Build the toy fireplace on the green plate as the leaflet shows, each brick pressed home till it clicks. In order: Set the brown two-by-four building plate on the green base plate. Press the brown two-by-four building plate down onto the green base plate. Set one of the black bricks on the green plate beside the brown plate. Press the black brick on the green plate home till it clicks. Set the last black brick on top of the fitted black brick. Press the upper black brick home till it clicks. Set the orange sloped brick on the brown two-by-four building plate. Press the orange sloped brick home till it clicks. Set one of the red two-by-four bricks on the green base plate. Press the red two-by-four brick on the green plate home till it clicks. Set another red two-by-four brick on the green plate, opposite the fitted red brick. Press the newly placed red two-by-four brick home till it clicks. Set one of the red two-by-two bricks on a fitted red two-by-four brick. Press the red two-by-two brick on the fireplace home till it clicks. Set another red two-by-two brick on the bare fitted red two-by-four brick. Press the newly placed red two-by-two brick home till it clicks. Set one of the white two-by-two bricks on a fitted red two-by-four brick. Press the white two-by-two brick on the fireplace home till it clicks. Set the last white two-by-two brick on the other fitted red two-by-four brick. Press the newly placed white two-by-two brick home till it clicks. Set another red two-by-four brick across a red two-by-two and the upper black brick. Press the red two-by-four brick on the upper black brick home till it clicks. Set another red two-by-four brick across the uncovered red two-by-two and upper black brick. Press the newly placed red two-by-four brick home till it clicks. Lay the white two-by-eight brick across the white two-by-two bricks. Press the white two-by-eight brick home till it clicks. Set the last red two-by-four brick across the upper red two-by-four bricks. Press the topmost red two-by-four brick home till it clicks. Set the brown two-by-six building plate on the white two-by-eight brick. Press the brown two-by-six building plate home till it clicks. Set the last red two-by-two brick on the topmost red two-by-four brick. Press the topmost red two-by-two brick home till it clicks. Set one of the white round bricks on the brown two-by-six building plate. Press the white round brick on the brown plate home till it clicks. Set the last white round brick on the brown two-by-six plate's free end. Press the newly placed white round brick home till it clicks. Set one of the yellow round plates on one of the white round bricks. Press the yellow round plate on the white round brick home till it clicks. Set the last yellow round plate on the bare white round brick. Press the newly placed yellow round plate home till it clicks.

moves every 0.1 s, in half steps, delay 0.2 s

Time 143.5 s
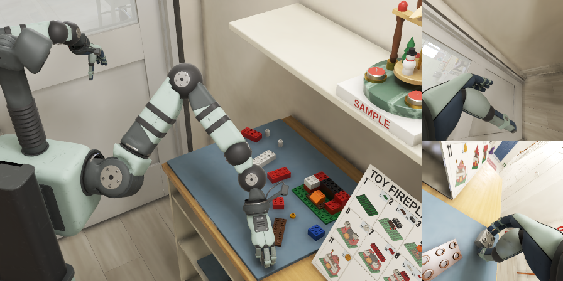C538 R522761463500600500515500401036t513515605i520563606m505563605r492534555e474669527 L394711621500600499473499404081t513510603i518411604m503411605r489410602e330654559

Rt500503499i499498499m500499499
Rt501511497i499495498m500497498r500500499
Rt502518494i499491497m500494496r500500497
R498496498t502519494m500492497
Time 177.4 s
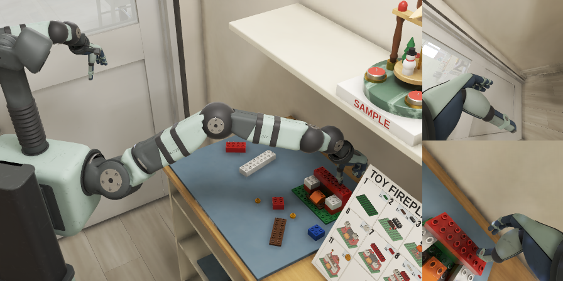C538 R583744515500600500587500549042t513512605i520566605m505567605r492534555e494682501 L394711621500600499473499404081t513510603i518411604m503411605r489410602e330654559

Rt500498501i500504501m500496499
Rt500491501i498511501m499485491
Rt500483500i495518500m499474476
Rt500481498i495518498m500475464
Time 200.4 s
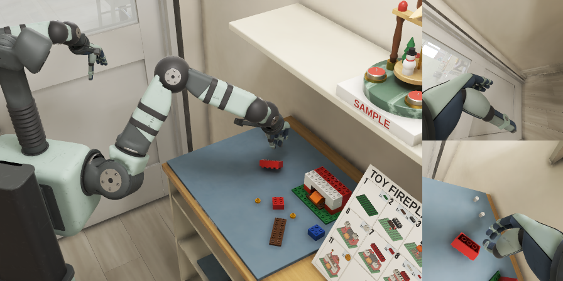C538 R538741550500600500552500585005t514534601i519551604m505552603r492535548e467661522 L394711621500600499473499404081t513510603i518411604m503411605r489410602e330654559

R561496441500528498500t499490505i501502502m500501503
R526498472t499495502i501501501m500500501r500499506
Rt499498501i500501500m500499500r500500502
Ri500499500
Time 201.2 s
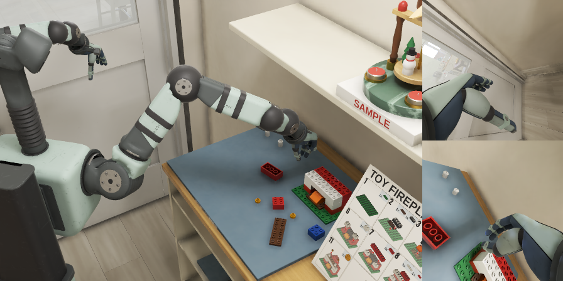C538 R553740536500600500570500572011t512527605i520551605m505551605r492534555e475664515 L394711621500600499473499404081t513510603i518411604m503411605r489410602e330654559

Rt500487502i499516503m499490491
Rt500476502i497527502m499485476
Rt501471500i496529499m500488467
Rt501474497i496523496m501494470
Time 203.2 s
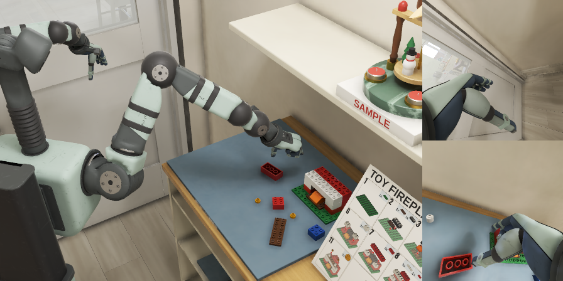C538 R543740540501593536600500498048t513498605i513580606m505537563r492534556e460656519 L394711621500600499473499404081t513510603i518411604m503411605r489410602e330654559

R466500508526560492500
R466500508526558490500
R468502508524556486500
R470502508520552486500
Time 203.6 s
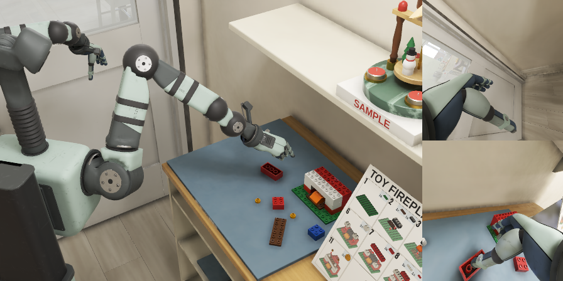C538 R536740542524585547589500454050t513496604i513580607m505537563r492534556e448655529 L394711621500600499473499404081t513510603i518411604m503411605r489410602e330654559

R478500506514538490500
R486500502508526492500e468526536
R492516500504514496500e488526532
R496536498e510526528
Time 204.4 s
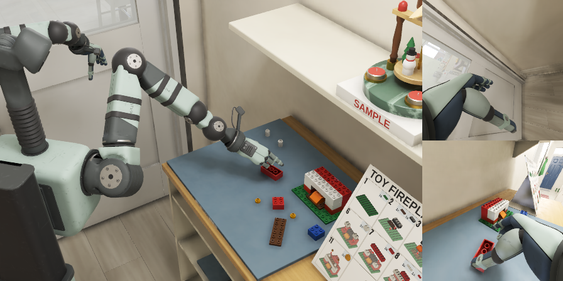C538 R532748544550575544566500425050t513496604i513580607m505537563r492534556e437667547 L394711621500600499473499404081t513510603i518411604m503411605r489410602e330654559

hold
hold
R498502500502500500500
R498506502
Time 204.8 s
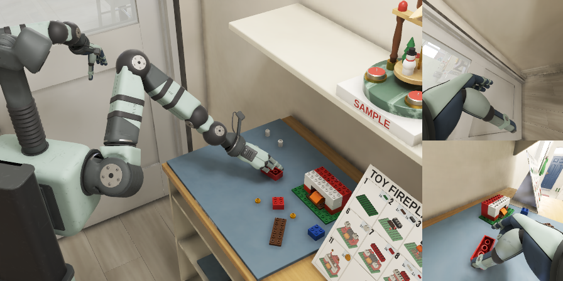C538 R532751544550575544566500425050t513496604i513580607m505537563r492534556e439669549 L394711621500600499473499404081t513510603i518411604m503411605r489410602e330654559

R498508504
R498510504
R498520500
R498530498
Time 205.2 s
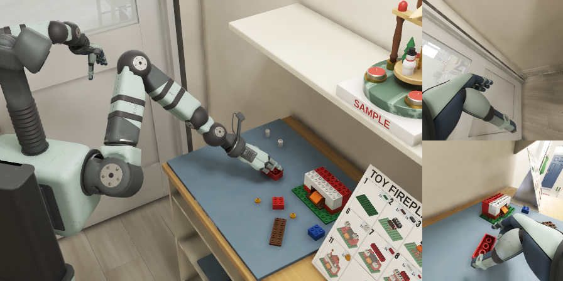C538 R532753545550574544566500425050t513496604i513580607m505537563r492534556e439670549 L394711621500600499473499404081t513510603i518411604m503411605r489410602e330654559

R498530498
R498522498
R498514498
R498508498
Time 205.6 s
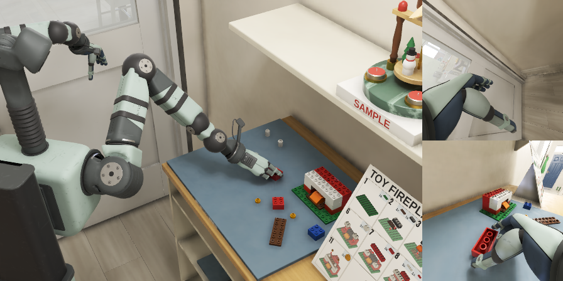C538 R532759545550574544566500425050t513496604i513580607m505537563r492534556e441674552 L394711621500600499473499404081t513510603i518411604m503411605r489410602e330654559

hold
Ri499504498
Ri499504498
Ri499504497
Rt500502500i499505498
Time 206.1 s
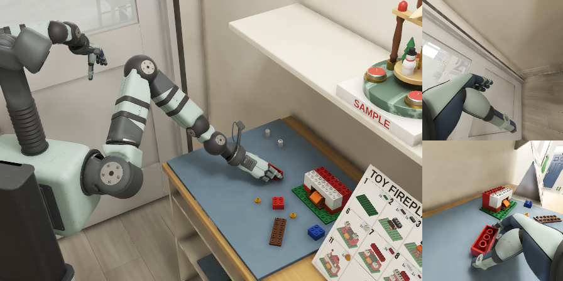C538 R532761545550574544566500425050t513496604i513581606m505537563r492534556e442676554 L394711621500600499473499404081t513510603i518411604m503411605r489410602e330654559

Rt500506500i500503499
Rt500509500
Rt500511500
Rt500502500i500493501
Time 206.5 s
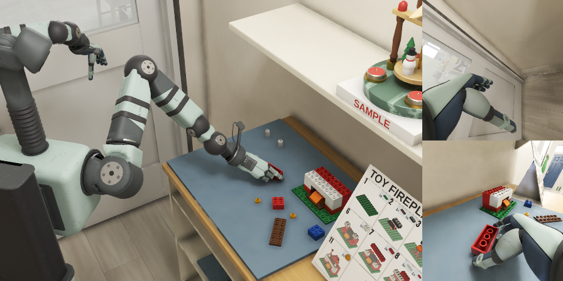C538 R532761545550574544566500425049t513500604i512586605m505537563r492534556e442676554 L394711621500600499473499404081t513510603i518411604m503411605r489410602e330654559

Rt500505501i500487502m500500498r500500498
Rt500502500i500497500m500500499r500500499
Rt500502500i500501500
Rt500508500i500496501
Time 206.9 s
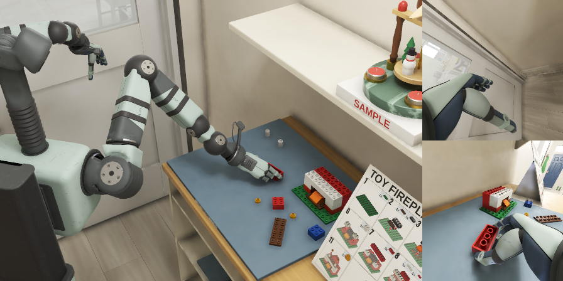C538 R532761545550574544566500425040t513505605i512579606m505537562r492534555e442676554 L394711621500600499473499404081t513510603i518411604m503411605r489410602e330654559

Rt500511499i500488501m500500497r500500498
Rt501514499i501484501
R498492500r500500498
R498486500t501514499m500500497r500500498
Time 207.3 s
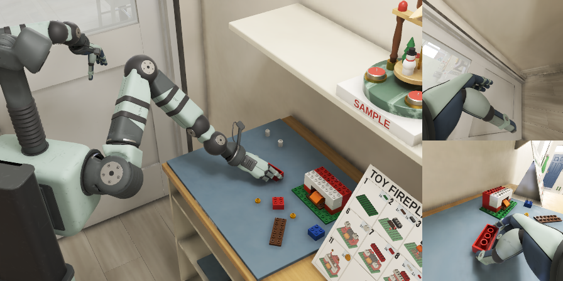C538 R532761545550574544566500425038t513507605i512579606m505537560r492534554e442676554 L394711621500600499473499404081t513510603i518411604m503411605r489410602e330654559

R496478498r500500498
R496472496m500500497r500500498
R498470498
R498474498m500500498r500500498
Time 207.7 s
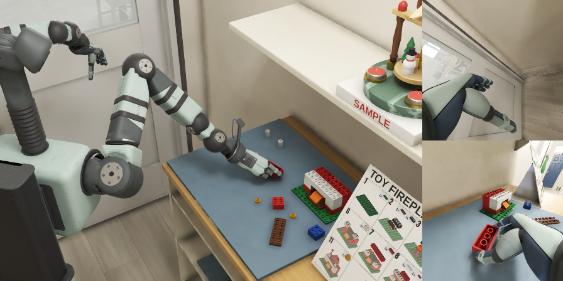C538 R532758545550574544566500425038t513507605i513578606m505537557r492534552e441674552 L394711621500600499473499404081t513510603i518411604m503411605r489410602e330654559

R498482498494500506500
R496490498488500512500m500500498r500500498
R492496496478500524500
R488496496468500536500
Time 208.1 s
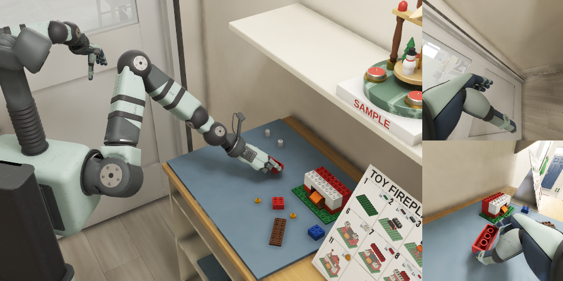C538 R531753545549576543566500425038t513507605i513578606m505537555r492534549e439670549 L394711621500600499473499404081t513510603i518411604m503411605r489410602e330654559

R486496496460500544500m500501499r500501499
R484496494456500548500
R484498494456500550500
R484498496456502550500
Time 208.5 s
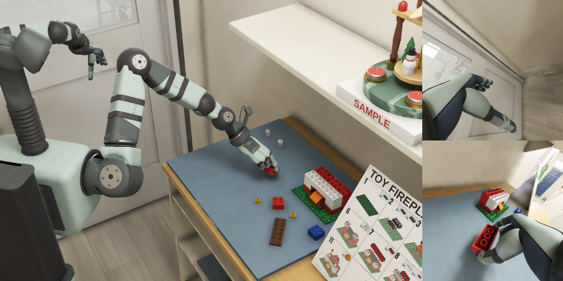C538 R528753543523595521566500425038t513507605i513578606m505537553r492535548e440667546 L394711621500600499473499404081t513510603i518411604m503411605r489410602e330654559

R484500494454502550500r500501499
R482500494454500550500
R482502494456500550500
R482502494456502548500
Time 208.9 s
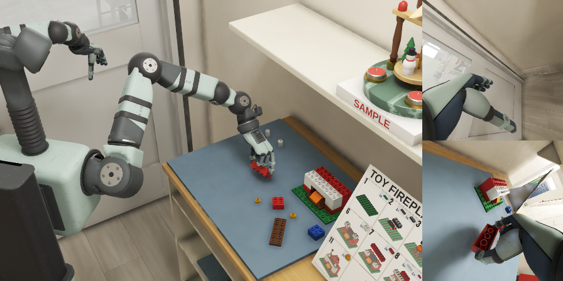C538 R524753541486598488566500425038t513507605i513578606m505538553r492535547e446672550 L394711621500600499473499404081t513510603i518411604m503411605r489410602e330654559

R482504494458502546500
R484504494462500542500
R488502494472500530500
R490502496484500518500
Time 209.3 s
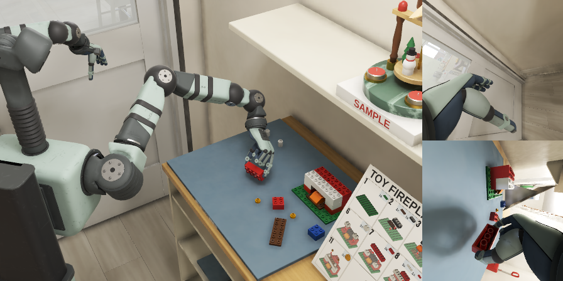C538 R519753540453578459566500425038t513507605i513578606m505538553r492536547e454686556 L394711621500600499473499404081t513510603i518411604m503411605r489410602e330654559

R492514496494500508500
R496526496
R498526498
R498520500500500500500
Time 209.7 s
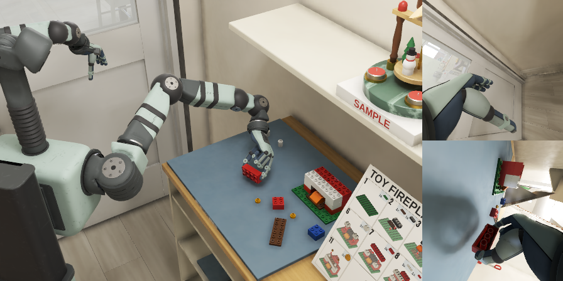C538 R518755539444567451566500425038t513507605i513578606m505538553r492536547e457694559 L394711621500600499473499404081t513510603i518411604m503411605r489410602e330654559

R498512500
R498506498
hold
R496500498
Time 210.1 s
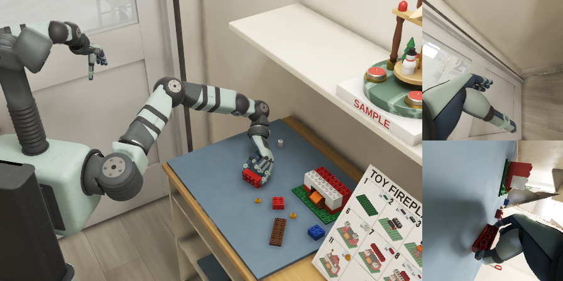C538 R518760539444567451566500425038t513507605i513578606m505538553r492536547e459696559 L394711621500600499473499404081t513510603i518411604m503411605r489410602e330654559

hold
hold
Rt501507500i500493501
Rt501500500i500499500
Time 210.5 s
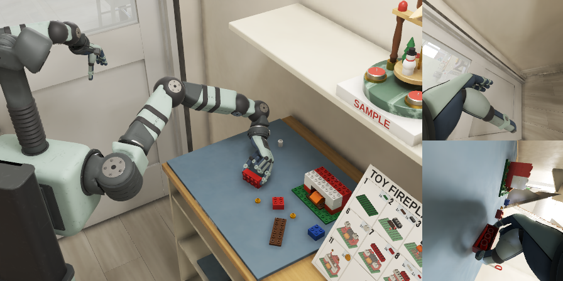C538 R518760539444567451566501425038t512507605i513578606m505538553r492536547e459696559 L394711621500600499473499404081t513510603i518411604m503411605r489410602e330654559

Rt500499500i500501500
Rt500499500
Rt500499500i500500501
Rt500499500i500501500
Rt500495500i500504499
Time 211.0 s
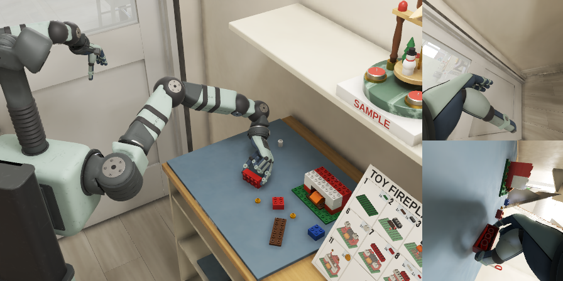C538 R518760539444567451566501425041t512506605i513581606m505538553r492536547e459696559 L394711621500600499473499404081t513510603i518411604m503411605r489410602e330654559

Rt500489500i500506498m500499504r500499504
Rt501488499i501509497m500498506
Rt500493499i500506498m500499507r500499504
R498492498t500498500i500502499m500500505r500499505
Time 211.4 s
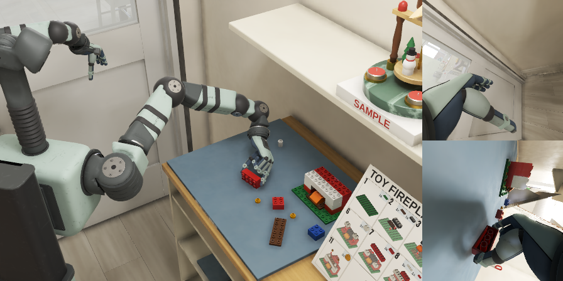C538 R518760539444567451566500425047t512500605i513582606m505538553r492536547e459697559 L394711621500600499473499404081t513510603i518411604m503411605r489410602e330654559

R498486498i500501500m500501504
R498476498i500501500r500499504
R498466498i500501500
R496468498504500494500i500499500m500500501
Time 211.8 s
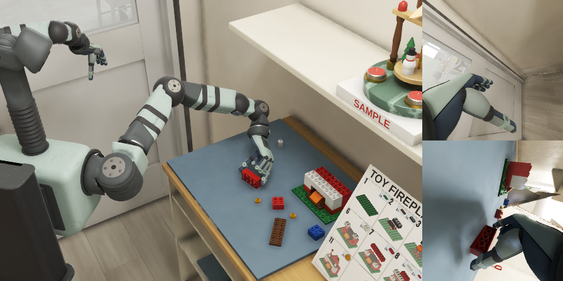C538 R518759539444567451566501425055t512493604i513584605m505537561r492534554e459696559 L394711621500600499473499404081t513510603i518411604m503411605r489410602e330654559

R496480498512500486500i500499500
R494486496526500472500
R492486494542500454500e448418476
R490484490551500442500e434408467
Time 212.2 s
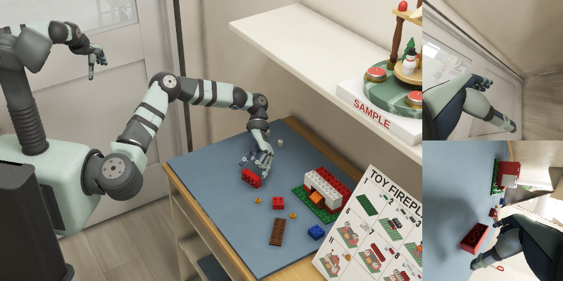C538 R518753539448572454566500425055t512493604i513584605m505537562r492533556e456691558 L394711621500600499473499404081t513510603i518411604m503411605r489410602e330654559

R488486490555500438500e430414459
R490490492548500446500
R494494494532500464500
R498496498518500480500
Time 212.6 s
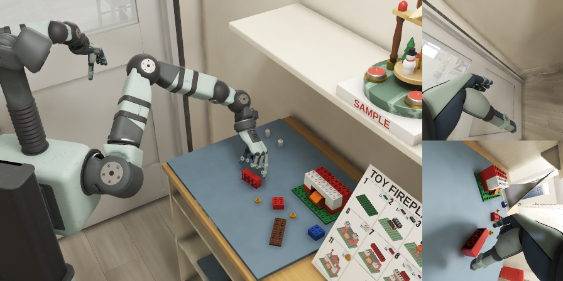C538 R517752539482597485566500425055t512493604i513585605m505537563r492533556e442672551 L394711621500600499473499404081t513510603i518411604m503411605r489410602e330653559

hold
hold
hold
hold
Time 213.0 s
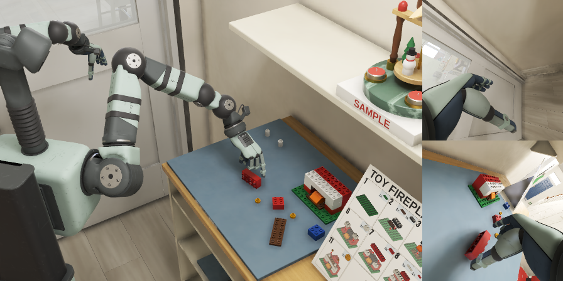C538 R517751539500600501566500425055t512493604i513585605m505537563r492533556e437667547 L394711621500600499473499404081t513510603i518411604m503411605r489410602e330654559

hold
hold
R498500496
hold
R498500498
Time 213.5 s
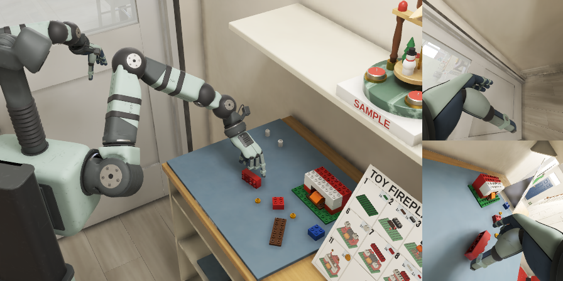C538 R517751539500600500566500425055t512493604i513585605m505537563r492533556e437667547 L394711621500600499473499404081t513510603i518411604m503411605r489410602e330654559

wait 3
Ri501501500m500500503
Rt500499500i503502500m499503519
Rt500497499i505503499m499522536
Rt500496499i506503500m500544538
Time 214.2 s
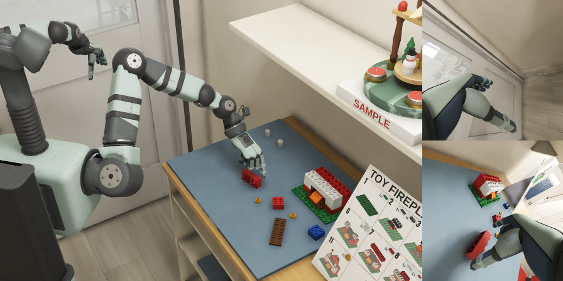C538 R517751539500600500566500425055t512493604i513585605m505537563r492533556e437667547 L394711621500600499473499404081t513510603i518411604m503411605r489410602e330654559

Rm501548523
Rm501531507
Rm501516500
hold
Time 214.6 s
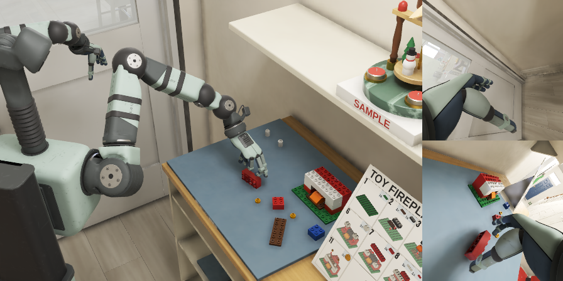C538 R517751539500600500566500425078t512490603i519589604m505574606r492533556e437667547 L394711621500600499473499404081t513510603i518411604m503411605r489410602e330654559

hold
R498494498
R498488498
R498486498
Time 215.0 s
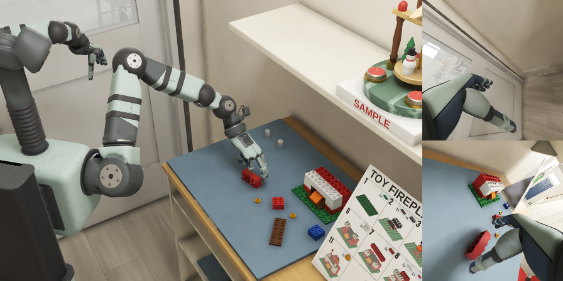C538 R517751539500600500566500425081t512489603i520589604m505589606r492533556e437667547 L394711621500600499473499404081t513510603i518411604m503411605r489410602e330654559

R498488496500502500500
R498492484500510500500
R496496468500520500500
R494498444500534498500
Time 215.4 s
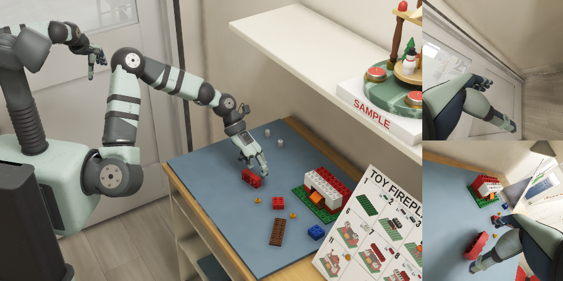C538 R517749538500600500565500424081t512489603i520589604m506590606r492533556e436666546 L394711621500600499473499404081t513510603i518411604m503411605r489410602e330654559

R493498428500546498500
R493498436502540500500
R494498456500528500500
R494498478500514500500
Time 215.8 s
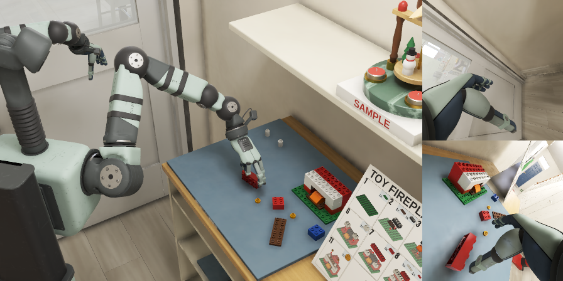C538 R517749528500600500545500411081t512489603i520589604m506590606r492533556e440665544 L394711621500600499473499404081t513510603i518411604m503411605r489410602e330654559

hold
hold
hold
R500508500
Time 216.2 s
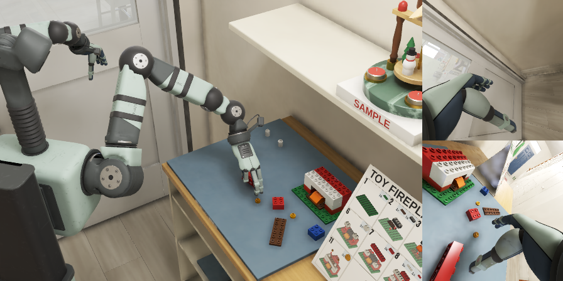C538 R516749522500600501533501406081t512489603i520589604m506590606r492533556e442664542 L394711621500600499473499404081t513510603i518411604m503411605r489410602e330654559

R500520500500498500500
R500528500
R498528498
R498520498
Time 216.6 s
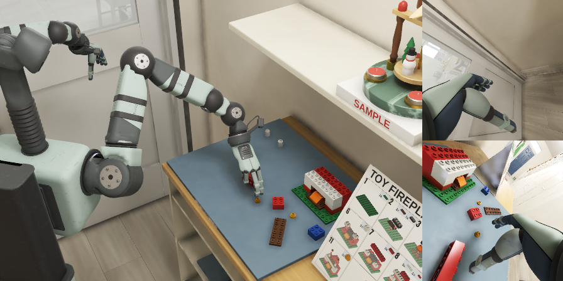C538 R516750522500600501534501406081t512489603i520589604m506590606r492533556e444664543 L394711621500600499473499404081t513510603i518411604m503411605r489410602e330654559

R498512498
R502504502
R508500508
R512498510
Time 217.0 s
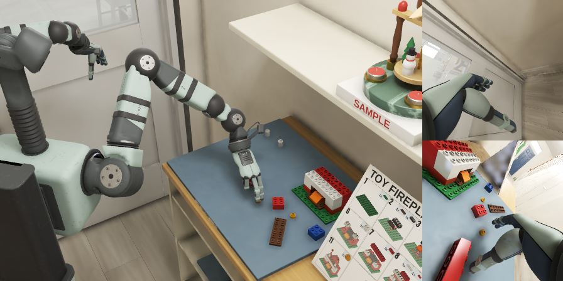C538 R516756522500600501534501406081t512489603i520589604m506590606r492533556e446666544 L394711621500600499473499404081t513510603i518411604m503411605r489410602e330654559

R512496510
R510494508
R508496510t502500500
R506498508
